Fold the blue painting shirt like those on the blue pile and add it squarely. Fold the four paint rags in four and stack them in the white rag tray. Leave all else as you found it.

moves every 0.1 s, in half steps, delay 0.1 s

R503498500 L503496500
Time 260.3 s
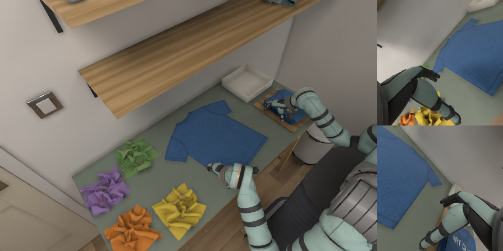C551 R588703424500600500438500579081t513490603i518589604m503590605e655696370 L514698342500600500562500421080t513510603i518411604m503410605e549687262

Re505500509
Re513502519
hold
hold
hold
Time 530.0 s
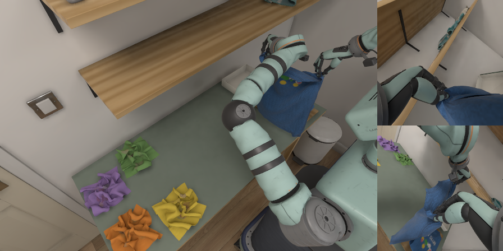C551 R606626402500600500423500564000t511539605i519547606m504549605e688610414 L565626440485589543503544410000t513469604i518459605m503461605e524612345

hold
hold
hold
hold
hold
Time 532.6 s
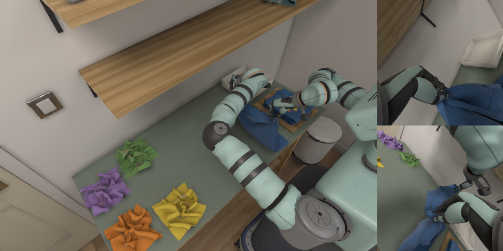C551 R570670389495600499424497564000t511539605i519547606m504549605e629657429 L535671432487598514531517407000t513469604i518459605m503461605e509629340

R457540464495498503500e466532482 L459540468493490502500
R457540464495500503500e467532483 L459540468493490502500
R456540466493500505500e470528483 L459540468492488501500
R457540467493500505500e473534480 L459540468492488501500
R457540467493500505500 L459540468493490502500
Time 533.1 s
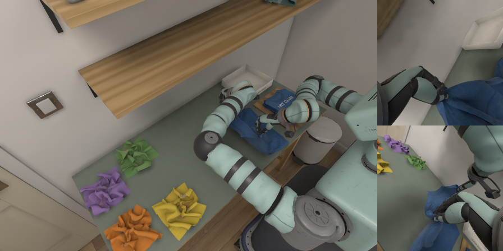C551 R557682379492600494423498564000t511539605i519547606m504549605e620663424 L524683423484599505541511409000t513469604i518459605m503461605e502633335

R457538467493500502500 L460540467493490502500
R457540464493500502500 L460538467493490502500
R457540464493498505500 L459538468492490504500
R459540465493498505500e482564456 L459538468492490504500
R460540467493500505500 L460538469492490504500
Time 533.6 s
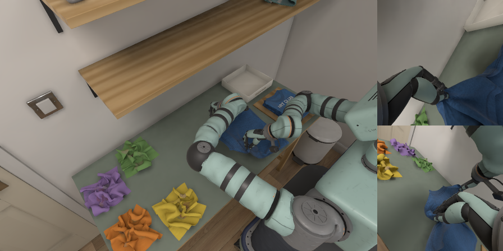C551 R545694369490599487423501564000t511539605i519547606m504549605e612678413 L512695414482598497549506413000t513469604i518459605m503461605e497638329

R459540468492500509500 L462538468492492506500
R457540467491500511500 L460538467491494508500
R459540465489500509500 L460538467489494509500
R460540467489500509500 L459538468489494509500
R459538468489500509500 L460538469491494511500
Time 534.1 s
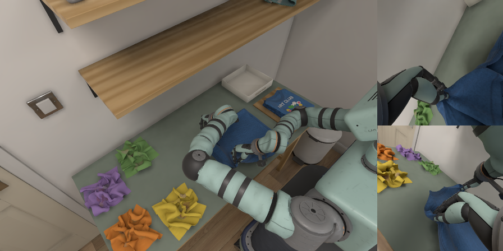C551 R533706360483596479423500564000t511539604i519546606m504549604e609688403 L500706405476596487554502416000t513469604i518459605m503461605e494643325

R460538469489500509500 L463536469492496509500
R463536472492500509500 L465532470491496508500
R470528477494500508500 L471526476492496506500
R479520482492500506500 L480520480495496506500
R488512490 L489510488
